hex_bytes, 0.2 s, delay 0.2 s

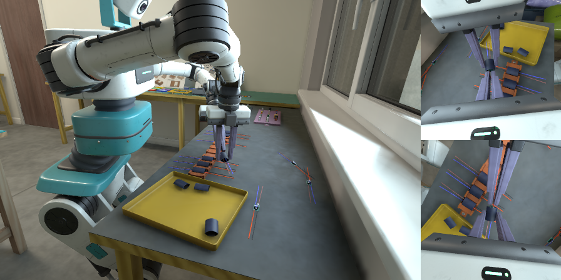R 56 305 697, -2 99 10, 99 0 17, 30. L 47 301 746, 12 72 -68, -99 0 -17, 5. Base. Camera 378, 1 34 94, 100 -3 0

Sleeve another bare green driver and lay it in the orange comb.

800800800800800800C94800800800800800800DE2800800800
